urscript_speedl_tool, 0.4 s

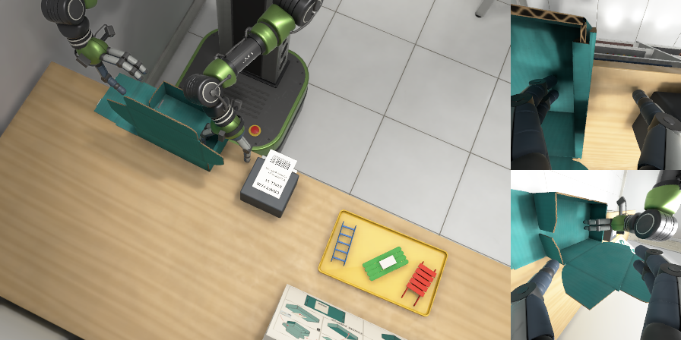R -291 1310 682, 74 49 -46, 53 -85 -5, 110, tips 0 -64 146, 12 63 147, -12 63 147. L -51 1467 562, -6 99 -16, 91 -1 -42, 109, tips 0 64 146, 12 -63 147, -12 -63 147. Base. Camera 1489, 2 95 32, 100 -2 0

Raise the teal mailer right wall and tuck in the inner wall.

speedl(in_tool([0.170, -0.078, 0.001, -0.56, -0.21, -0.28]), a=5) # right
rq_move(33) # right
set_thumb([0.000, 0.000, 0.000]) # right
set_index([0.000, 0.000, 0.000]) # right
set_middle([0.000, 0.000, 0.000]) # right
speedl(in_tool([-0.001, 0.000, 0.005, 0.00, 0.00, 0.00]), a=5) # left
rq_move(33) # left
set_thumb([0.000, 0.000, 0.000]) # left
set_index([0.000, 0.000, 0.000]) # left
set_middle([0.000, 0.000, 0.000]) # left
set_base([0.000, 0.000, 0.000])
